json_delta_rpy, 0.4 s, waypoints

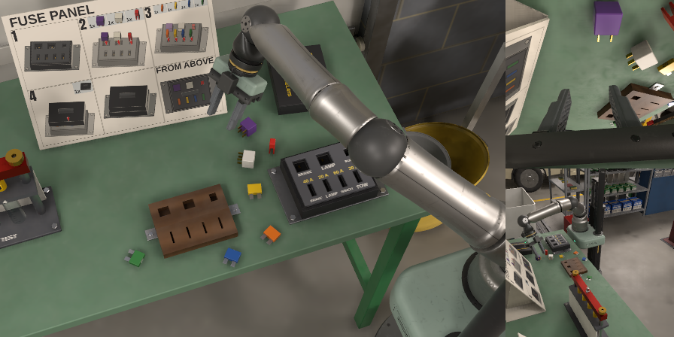R 527 449 905, -24 44 -86, -88 -48 0, 46. Camera -322 696 2161, 48 -18 -86, -32 -95 2

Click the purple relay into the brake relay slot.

{"arm": {"position": {"x": 10.2, "y": -71.6, "z": -16.1}, "rotation": {"roll": 4.7, "pitch": 2.4, "yaw": -5.5}}}
